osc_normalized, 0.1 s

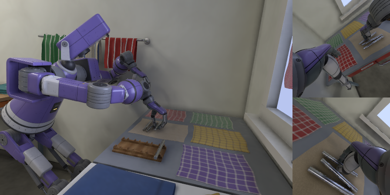R 601 120 797, 0 0 -100, 100 6 0, 11, tips 16 31 124, 21 57 125, 4 56 125, -13 56 122. L 416 328 953, 0 0 -100, -100 0 0, 96, tips 15 12 123, 21 -106 124, 4 -106 125, -13 -107 122. Base. Camera 778 -838 1157, -25 94 -21, 96 27 6

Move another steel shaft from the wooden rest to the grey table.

[0.000, 0.000, 0.000, 0.000, 0.000, 0.000, 0.73, 0.000, -0.007, 0.001, 0.000, 0.000, 0.000, -0.002, 0.008, 0.001, 0.000, 0.007, 0.001, 0.000, 0.000, 0.000, 0.000, 0.000, 0.000, -1.00, 0.000, 0.000, 0.000, 0.000, 0.000, 0.000, 0.000, 0.000, 0.000, 0.000, 0.000, 0.000, 0.000, 0.000, 0.000]
